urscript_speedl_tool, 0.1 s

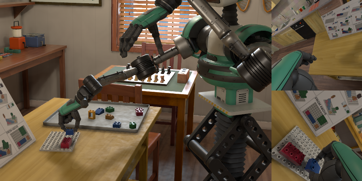R -258 583 1534, 4 97 23, -100 3 5, 15, tips 15 26 124, 15 66 125, 7 45 63, -10 43 56, -22 42 51. L 23 197 1165, 0 100 0, 96 0 28, 96, tips 15 12 123, 21 -106 124, 4 -106 125, -13 -107 122, -28 -104 102. Base. Camera 637, 0 26 97, 100 -2 0

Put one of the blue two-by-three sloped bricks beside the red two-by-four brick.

speedl(in_tool([0.018, 0.019, 0.035, 0.01, -0.01, -0.05]), a=5) # right
rq_move(255) # right
set_thumb([0.000, 0.000, 0.000]) # right
set_index([0.000, 0.000, 0.000]) # right
set_middle([0.000, 0.000, 0.000]) # right
set_ring([0.000, 0.000, 0.000]) # right
set_little([0.000, 0.000, 0.000]) # right
speedl(in_tool([0.000, 0.000, 0.000, 0.00, 0.00, 0.00]), a=5) # left
rq_move(0) # left
set_thumb([0.000, 0.000, 0.000]) # left
set_index([0.000, 0.000, 0.000]) # left
set_middle([0.000, 0.000, 0.000]) # left
set_ring([0.000, 0.000, 0.000]) # left
set_little([0.000, 0.000, 0.000]) # left
set_base([0.000, 0.000, 0.00])
